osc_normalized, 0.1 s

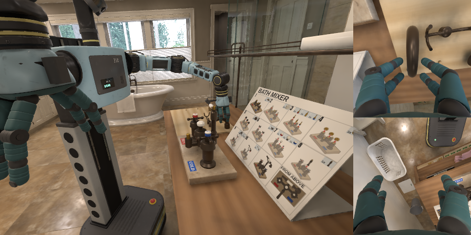R 344 -429 304, 0 0 -100, 0 100 0, 112, tips 19 -66 131, 19 66 131, -19 66 131, -19 -66 131. L 573 287 74, 8 2 -100, -24 97 0, 35, tips 18 25 131, 19 -26 131, -19 -25 131, -19 25 131. Base. Camera 586 -578 416, -30 89 -36, 95 29 -7

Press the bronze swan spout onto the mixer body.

[0.000, 0.000, 0.000, 0.000, 0.000, 0.000, -1.00, 0.000, 0.000, 0.000, 0.000, 0.000, 0.000, 0.000, 0.000, 0.000, 0.000, 0.000, 0.000, 0.001, 0.001, -0.015, 0.004, -0.004, -0.006, 0.38, 0.000, 0.000, 0.000, 0.000, 0.000, 0.000, 0.000, 0.000, 0.000, 0.000, 0.000, 0.000, 0.000, 0.000, 0.000]
